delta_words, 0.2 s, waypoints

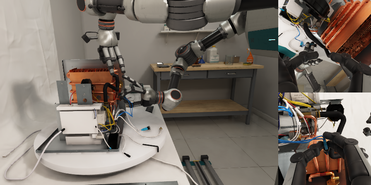R -76 226 791, -98 -12 -16, 12 -99 0, 3, tips 0 -9 144, 23 6 145, 0 11 147, -23 85 142. L -138 82 767, -11 96 27, -54 -29 79, 23, tips 0 21 129, 23 -103 129, 0 -20 131, -23 -102 129. Base. Camera 475, -1 26 97, 100 3 0

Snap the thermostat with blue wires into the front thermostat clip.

R left 2 down 1 near 1 cw 8 tipleft 1 close 3t500505497i500498499m500492497r500495503 L near 1 open 1t500499500i500500500m500501500r500499500 B500500500
